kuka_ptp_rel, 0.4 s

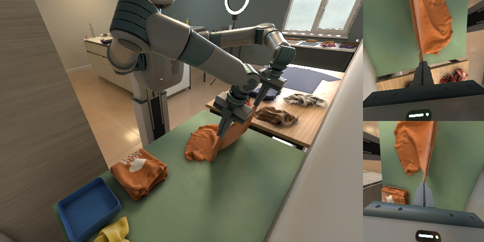R joints 118 21 -131 96 -52 67 143, 571 -129 255, -22 0 -97, 97 0 -22, 2. L joints 100 39 -102 98 108 -90 -32, 571 214 255, -23 0 -97, -97 0 23, 3. Torso joints 738. Base. Camera 841 -615 699, -59 57 -57, 71 70 -4

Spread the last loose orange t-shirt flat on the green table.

R: PTP_REL {A1 -6.51, A2 -0.60, A3 2.32, A4 -6.92, A5 -5.22, A6 0.48, A7 -1.45}
R: GRIP(0.0)
L: PTP_REL {A1 -3.64, A2 -3.09, A3 -0.72, A4 -6.94, A5 -3.89, A6 2.71, A7 -4.19}
L: GRIP(0.0)
SET_torso({t1 0.9})
